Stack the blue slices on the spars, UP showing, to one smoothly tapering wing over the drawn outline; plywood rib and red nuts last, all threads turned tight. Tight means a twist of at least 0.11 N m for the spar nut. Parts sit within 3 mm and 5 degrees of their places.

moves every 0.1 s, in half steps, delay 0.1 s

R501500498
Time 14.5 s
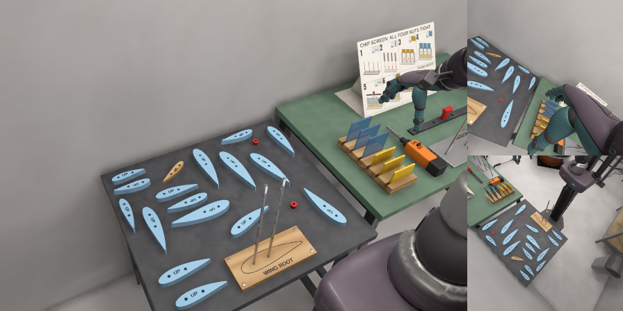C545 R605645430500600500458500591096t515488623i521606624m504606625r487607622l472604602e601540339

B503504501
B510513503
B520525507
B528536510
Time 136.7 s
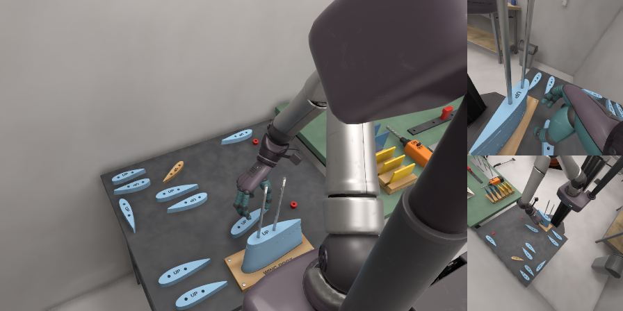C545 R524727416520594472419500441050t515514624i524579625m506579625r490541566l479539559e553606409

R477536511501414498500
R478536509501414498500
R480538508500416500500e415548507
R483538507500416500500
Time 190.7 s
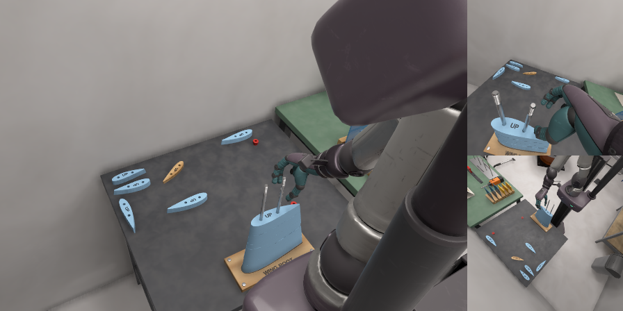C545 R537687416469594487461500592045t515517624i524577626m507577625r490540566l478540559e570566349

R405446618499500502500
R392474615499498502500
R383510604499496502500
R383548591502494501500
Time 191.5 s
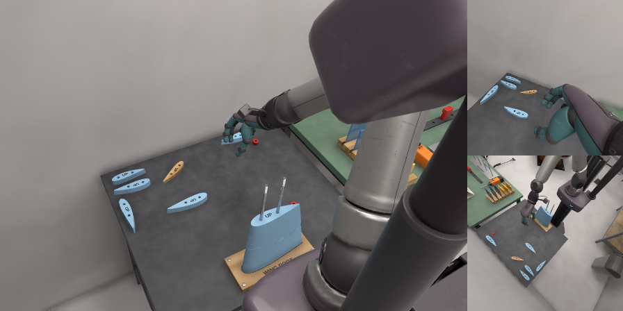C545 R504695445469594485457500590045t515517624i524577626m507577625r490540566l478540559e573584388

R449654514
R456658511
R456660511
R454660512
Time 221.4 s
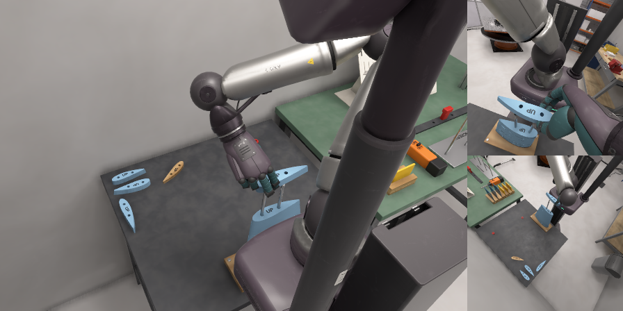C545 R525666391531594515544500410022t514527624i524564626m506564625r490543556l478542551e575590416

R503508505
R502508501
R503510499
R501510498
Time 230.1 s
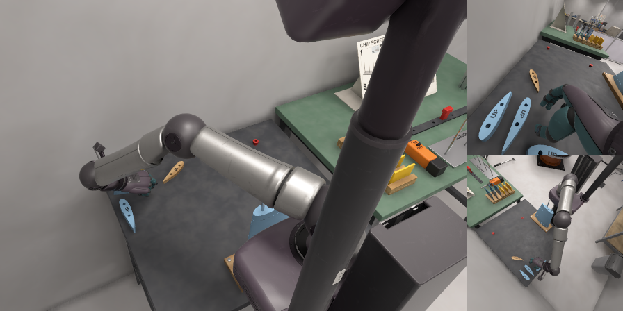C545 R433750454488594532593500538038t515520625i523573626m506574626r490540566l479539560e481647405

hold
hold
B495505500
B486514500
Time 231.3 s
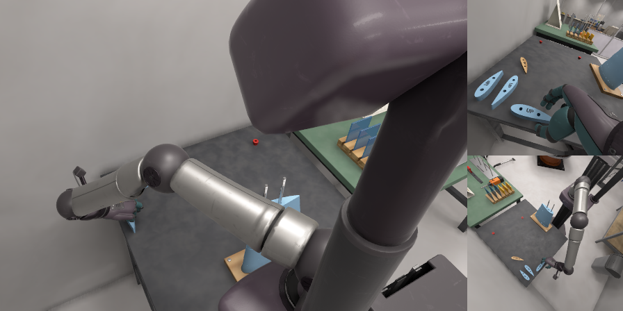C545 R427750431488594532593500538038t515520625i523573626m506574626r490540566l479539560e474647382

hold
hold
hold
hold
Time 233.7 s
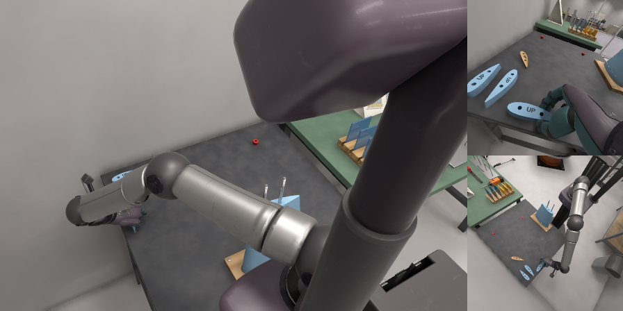C545 R429760432488594532593500538018t515531624i524564625m506564624r490540564l479540558e474655382

R503474499t502519493m499492497r500500497
R506452500t502519493i499487496m500491497r500500497l500500498
R522430503499498502500t502519494l500500498
R545420505499494502500r500500497l500500498
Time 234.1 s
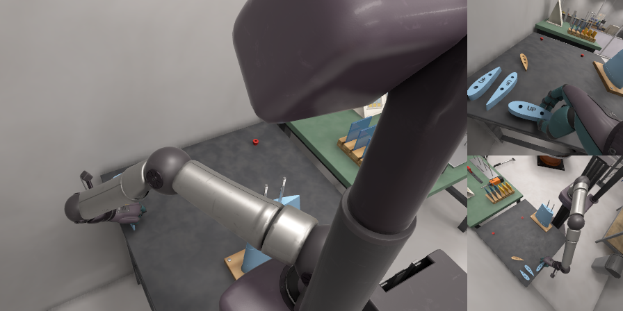C545 R429754432487594532593500538017t515531623i524564625m506563624r490540561l479540555e475648384

R569404508499480502500l501501498
R587390512500464500500i498489497r500501497l500501498e558334515
R598380516500450500500
R602378517500442500500t503520493r500501498l500500498
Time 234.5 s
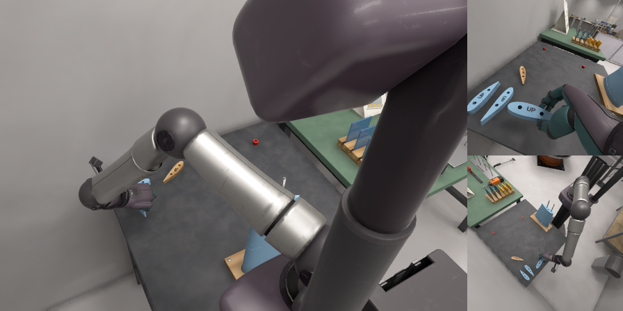C545 R441737434481594529585501553017t515531624i524563625m506563624r490541558l479541553e484622387

R602380515501438498500
R602380511501436498500
R601382507499436497500r499501499l500501499
R602382503498436499500
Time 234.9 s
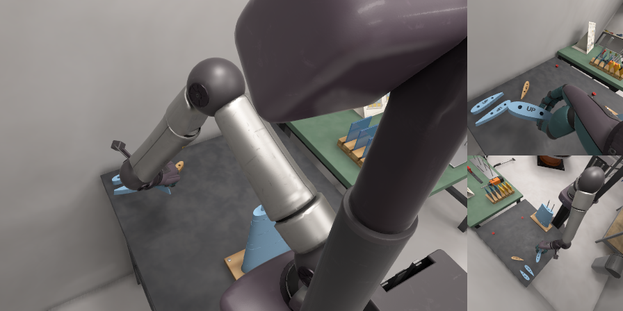C545 R457717436472594521559500580017t515531624i524563625m506563624r490541557l479541552e502595384

R604382499500436500500
R604382493500436500500
R604386486500436500500
R603392482500438500500
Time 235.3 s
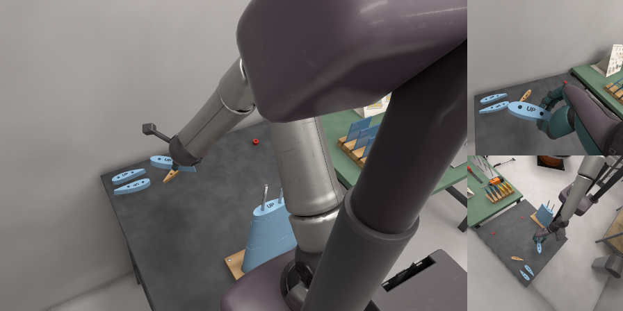C545 R474697436466594509526500597017t515531624i524563625m506563624r490542556l478541551e524576372

R591410480500446500500
R575428479500456500500
R562442479498464499500
R555452481498468499500
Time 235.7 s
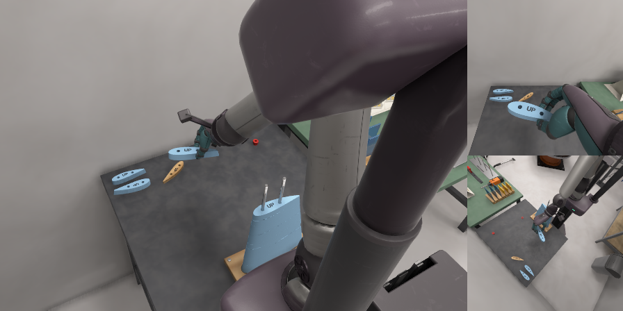C545 R487683432465594499498500600017t515531624i524563625m506563624r490542556l478541551e540568358

R553458482500472500500
R548462482500474500500
R554458478500472500500e556492453
R566450472500466500500e533490433
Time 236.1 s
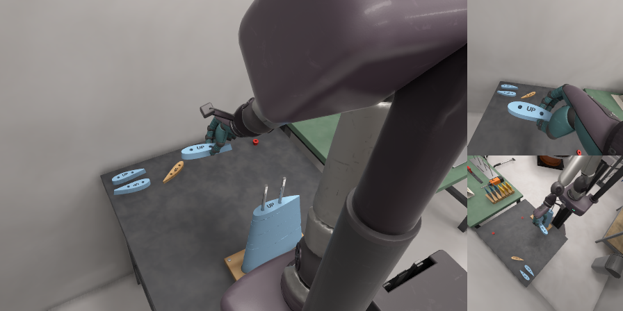C545 R495676429466594493481500598017t515531624i524563625m506563624r490542556l478541551e550566351

R587444460500464500500e503488410
R611438447500468500500i497488496r500501499
R622442433499478502500
R630450426
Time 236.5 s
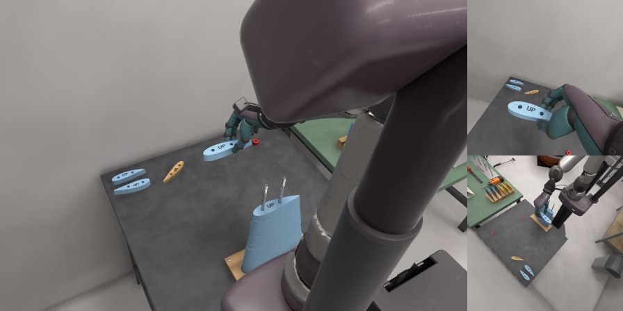C545 R512667420469594488464500593017t516531624i523564625m506563624r490543556l478541551e547564334

R629464425499496502500
R620482433
R601498445
R579508461
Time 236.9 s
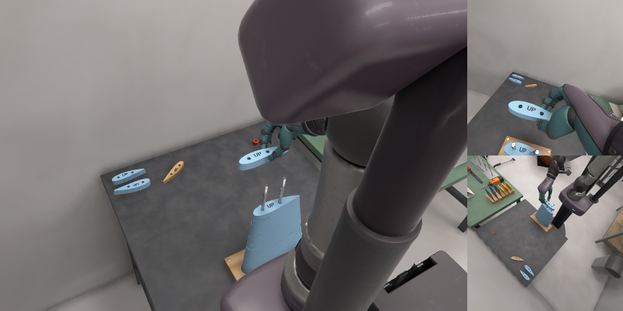C545 R533663408468594487462500592017t516531624i523564625m506563624r490543556l478541551e536565324

R555512474
R532508486
hold
hold
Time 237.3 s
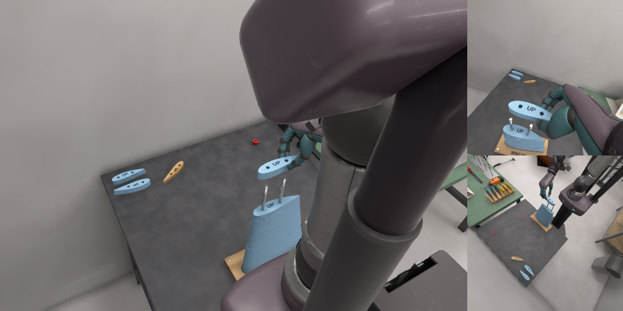C545 R539664405468594487462500593017t516531624i523564625m506563624r490543556l478541551e537565325

R502500501
hold
hold
hold
hold
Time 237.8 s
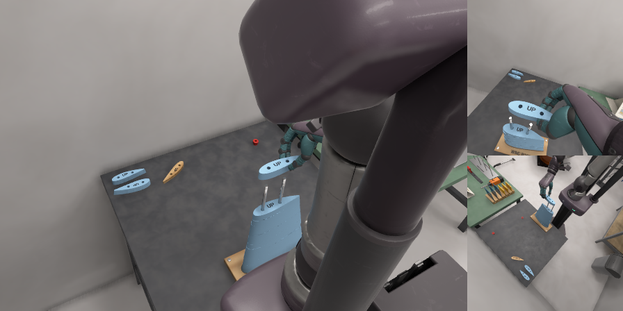C545 R539665405468594487462500593017t516531624i523564625m506563624r490543556l478541551e537565325

R501502503
Rt502520493i499488496m500493498
hold
hold
hold
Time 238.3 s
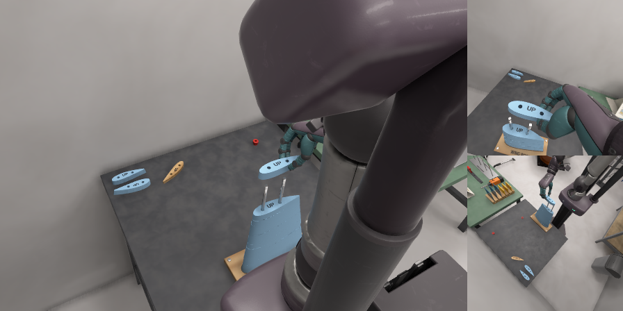C545 R539665406468594487462500593017t516531624i523563625m507563625r490543556l478541551e537565325

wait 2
R498502482504500501500
R493504464506498502500
R493506460
R495508471
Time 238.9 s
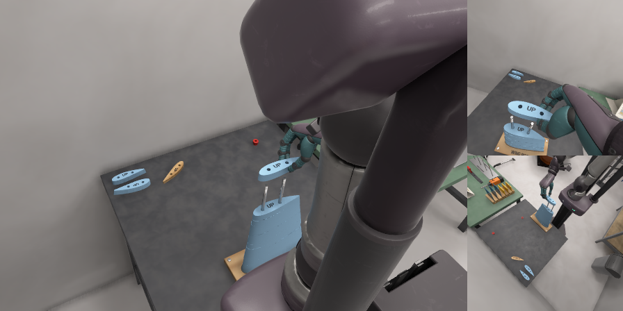C545 R538665402468594489462498592017t516531624i524563625m507563625r490543556l478541551e534566322

R499510485
R502510494500500500500
R503510499
R502510501
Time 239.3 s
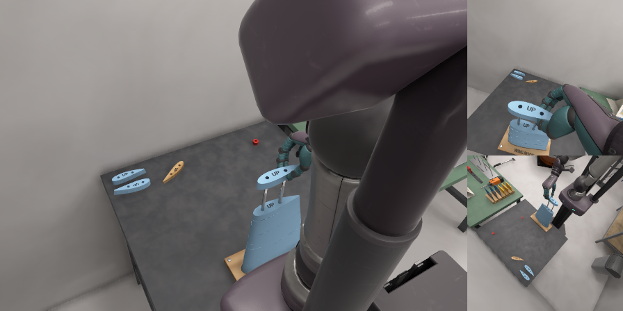C545 R537667400468594489461498592017t516531624i524563625m507563625r490543556l478541551e533566322

R502512501
R502512501
hold
hold
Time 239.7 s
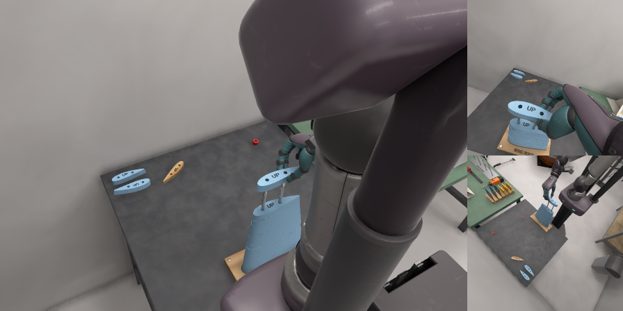C545 R538669400468594489461498592017t516531624i524563625m507563625r490543556l478541551e535566323

hold
hold
R503524505
R504544508
R503542505
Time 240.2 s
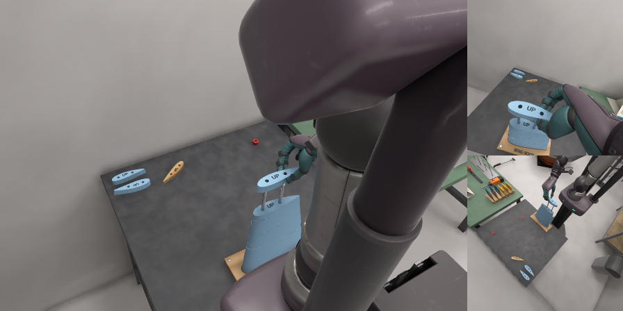C545 R538672400468594489461498592017t516531624i523563625m507563625r490543556l478541551e538565326

R501520503
R497504495
R495502490
R493502496
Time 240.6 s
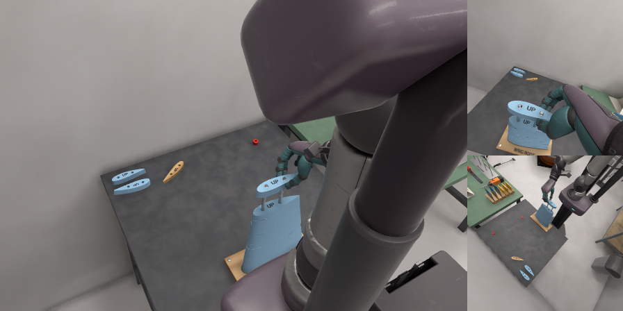C545 R538674400468594489461498592017t516531624i524563625m507563625r490543556l478541551e540565327

R494502504
R503500503
R511500498
R507504498
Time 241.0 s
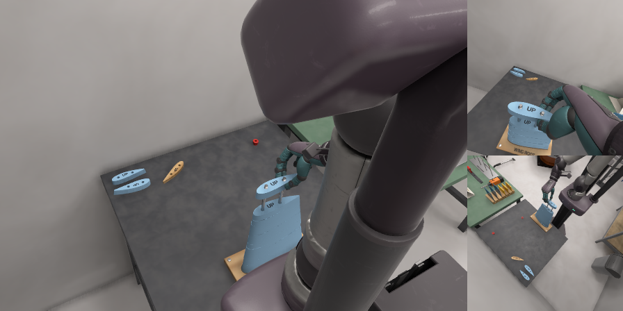C545 R538675400468594489461498592017t515531624i523563625m507563625r490543556l478541551e540565328

R500508500
R497508501
hold
hold
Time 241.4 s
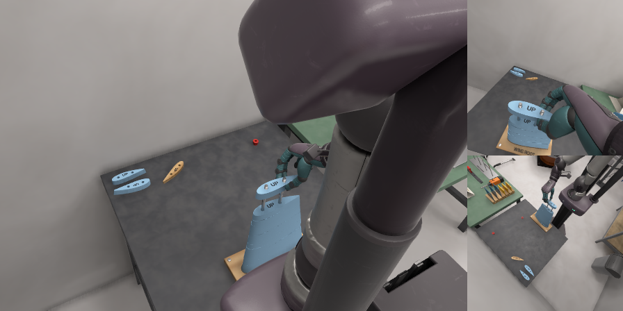C545 R538676400468594489461498592017t516531624i524563625m507563625r490543556l478541551e541564329

Rt501520493m499492496
hold
hold
R500508500
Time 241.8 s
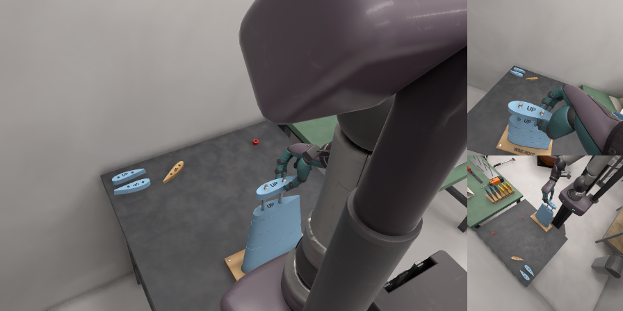C545 R538676400468594489461498592017t515531624i523563625m506563625r490543556l478541551e541564329

R500522500
R500540500
R502554501
R502560501
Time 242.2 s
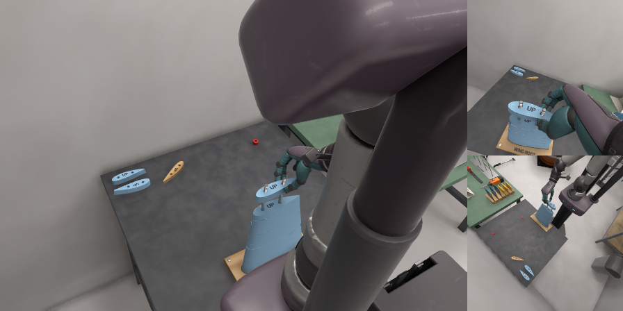C545 R537680400468594489461498592017t515531624i523563625m506563624r490543556l478541551e546564334

R502558501
R500548500
R500534500
R500520500
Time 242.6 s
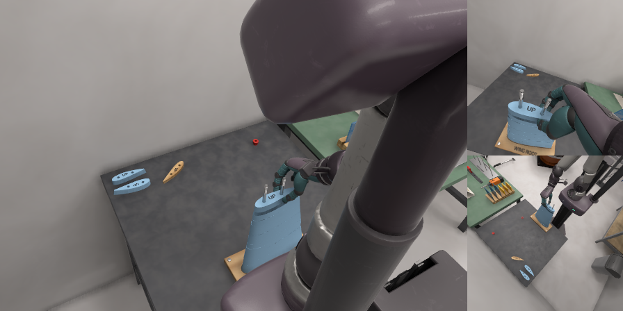C545 R538689400468594489461498592017t515531624i523563625m506563624r490543556l478541551e556565344

hold
hold
hold
Rt502515495i499492497m500494497
Rt500505498i500497499m500498499
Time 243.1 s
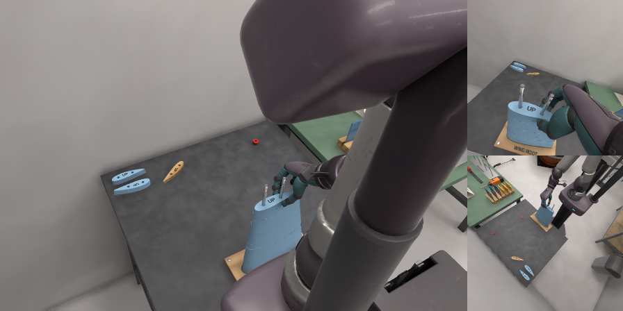C545 R538691400468594489461498592017t515531624i523563625m506563624r490543556l478541551e557565345

Rt500499500i500501500m500501500
R500498500t500497500i500503500m500503500
Rt500496500i500505500m500505500
Rt500489500i500512500m500512500r500500503l500500503
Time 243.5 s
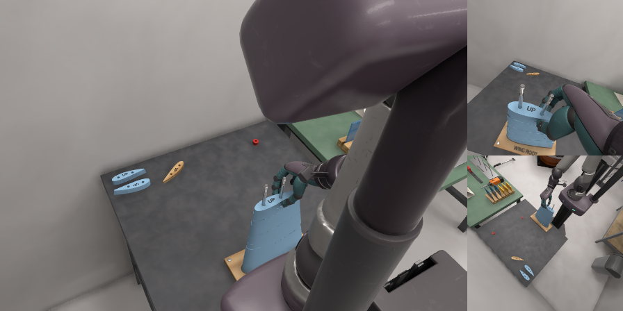C545 R538691400468594489461498592022t515528624i524566625m506565624r490543556l478541551e557565345

Ri500509500m500509500r500499504l500499503
Rm500506501r500498507l501498506
Rt500498501r500499504l500499504
Rr500501504l500500503
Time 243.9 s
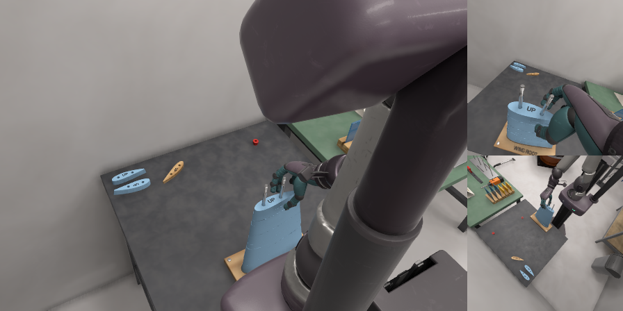C545 R538691400468594489461498592042t515518624i524575625m506575625r490541561l478540556e557565345

R502496501r500500502l500500502
R505470510498500499500r500500502
R507438523497500497500
R501406547r500499501l501500501
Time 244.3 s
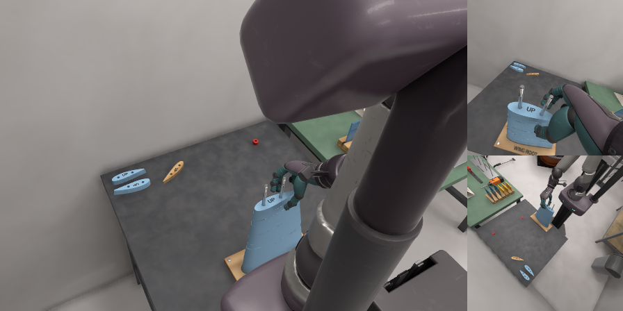C545 R538688401468594489461498592042t515519625i524575625m506575625r490541564l478540558e553565341

R489392570r500499501
R473396594
R456408612r500500501l500499501
R438428621r500500501
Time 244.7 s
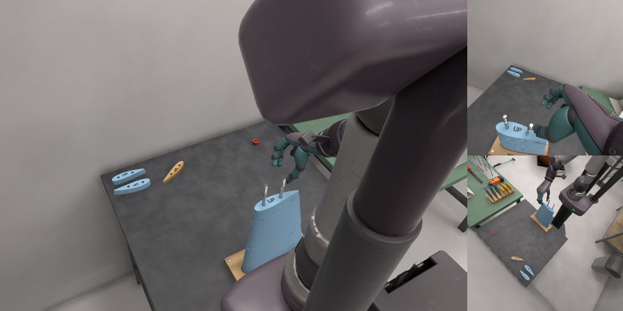C545 R536672413470594488461500592042t515519625i524575625m506575625r490540565l479540559e547564334

R422446624499500502500
R409468621
R399488618
R392508609
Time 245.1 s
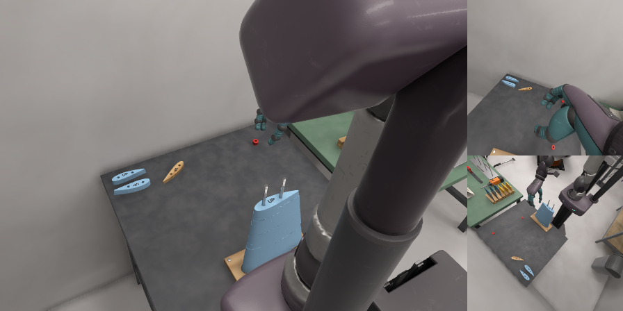C545 R521663436469594486461501592042t515519625i524575625m506575625r490540566l479539560e553565347

R383524602502500501500
R379540590
R378554579
R378570567502500501500
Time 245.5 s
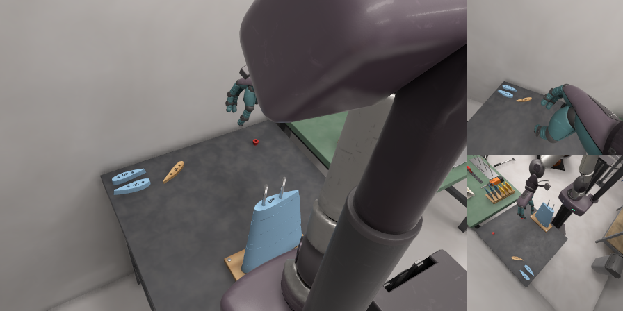C545 R503667451469594486460500592042t515519625i524575625m506575625r490540566l479539560e554570367

R380580557
R381592546
R384598537502500501500
R389608528
